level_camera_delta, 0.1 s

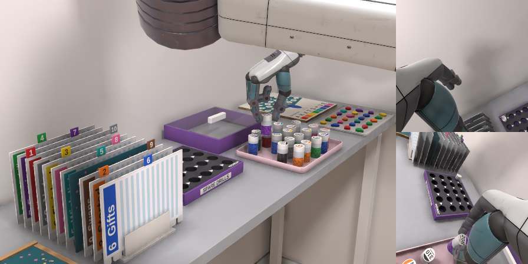R 170 405 1296, -1 100 0, -98 0 -20, 9, tips 21 35 153, 24 76 155, 9 54 84. L -90 0 1068, 0 100 0, 82 0 -57, 119, tips 22 14 152, 30 -130 154, 6 -130 154. Camera 1325, 0 33 94, 100 0 0

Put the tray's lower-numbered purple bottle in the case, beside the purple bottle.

R453490481500504500491t503517495i502483495m500500496 L499500500
